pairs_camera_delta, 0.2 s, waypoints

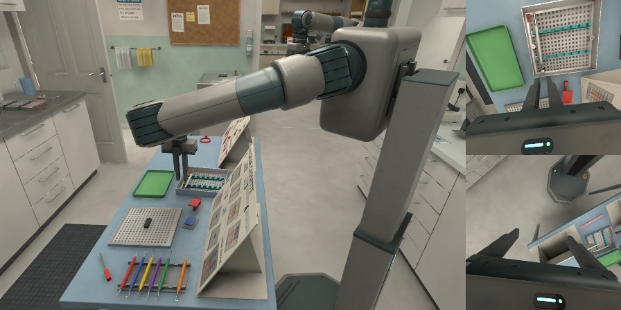R 294 -351 1284, -1 89 46, -67 33 -66, 128. L -207 90 1107, -2 89 46, 99 7 -9, 18. Base. Camera 682, 1 -89 -46

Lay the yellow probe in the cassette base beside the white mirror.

R: position x=+0 y=+0 z=+0 rotation rx=+0.1 ry=+0.0 rz=+0.0 | L: position x=-12 y=+50 z=-101 rotation rx=-0.2 ry=+0.5 rz=-0.1 | base forward=+0 left=+0 turn_left=+0.0
